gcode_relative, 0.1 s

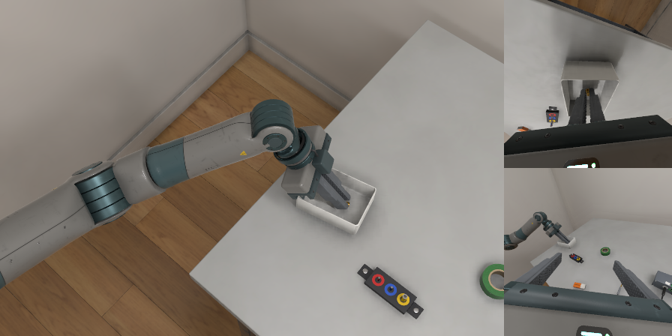R 437 -567 238, 71 54 -45, 43 -84 -34, 128. L 700 -157 22, 12 -51 -85, 97 24 0, 8. Camera 210 -312 1147, 37 27 -89, 52 -85 -5

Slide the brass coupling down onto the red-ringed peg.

T2 G91 G1 X-1.0 Y2.9 Z11.8 A0.0 B-0.2 C-0.2 S0.0
